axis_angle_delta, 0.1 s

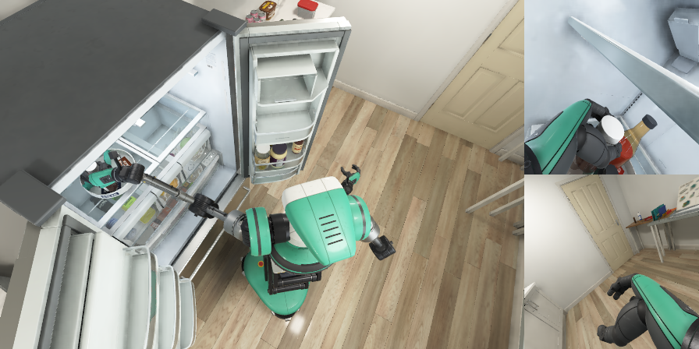R 408 -410 230, 91 0 -42, 0 -100 0, 54, tips 15 12 124, 24 81 125, 7 82 125, -10 40 66, -21 39 60. L 337 834 640, 75 57 -34, 60 -80 -1, 22, tips 14 -26 123, 24 -60 124, 6 -65 124, -10 -44 56, -22 -41 51. Base. Camera -319 283 1615, 47 -11 -87, -16 -99 4

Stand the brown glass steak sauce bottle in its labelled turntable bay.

right position: 0.0 0.0 0.0; thumb: 0.0 0.1 0.0; middle: 0.0 0.0 0.0; little: 0.0 0.0 0.0
left position: 0.0 0.0 0.0; rotation: -0.19 -0.98 -0.11 0.1; gripper: 2.3; thumb: 0.0 0.1 0.0; index: 0.0 -0.1 0.0; middle: 0.0 -0.1 0.0; ring: 0.0 0.0 0.1; little: 0.0 0.0 0.1
base: 0.0 0.0 0.0
